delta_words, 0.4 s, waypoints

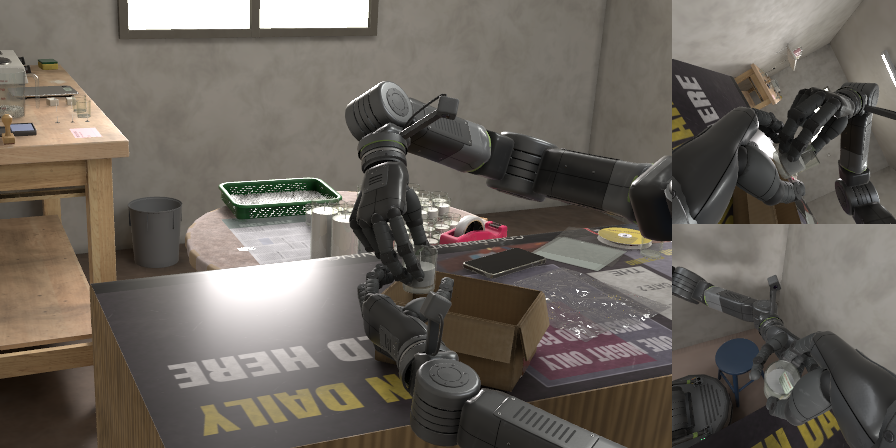R 117 407 1104, 42 89 -19, -41 0 -91, 37, tips 15 19 124, 23 70 126, 6 71 125, -10 43 56, -22 42 51. L 115 424 1097, 41 -21 89, 91 0 -42, 63, tips 15 -8 124, 24 -86 126, 6 -86 126, -10 -41 61, -22 -40 56. Camera 618, 1 31 95, 100 -3 0

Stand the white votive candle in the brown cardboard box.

R right 1 away 3 tipaway 0 close 14t501514498i499493498m500493498r500500500l501500500 L left 9 down 4 near 25 tipaway 0 open 1t499500500i500500500m501500500r500500504l500500502
